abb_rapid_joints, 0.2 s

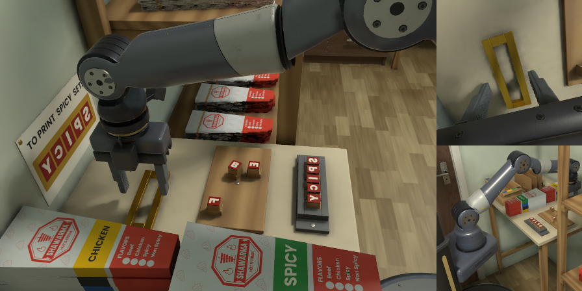R joints 27 64 39 0 78 86, 628 -286 40, 0 0 -100, -92 38 0, 60. Torso joints 423. Base. Camera 596 189 500, -16 -75 -64, -96 26 -6
MoveAbsJ [26.7,63.8,38.7,-0.2,77.6,85.8], vmax, fine, tool0;
g_MoveTo 60.1;
Set_torso [423.3];
Set_base [0.0,0.0,0.0];

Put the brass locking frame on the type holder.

MoveAbsJ [26.8,64.8,39.7,-0.2,75.5,85.7], vmax, fine, tool0;
Set_base [-0.2,0.0,0.0];
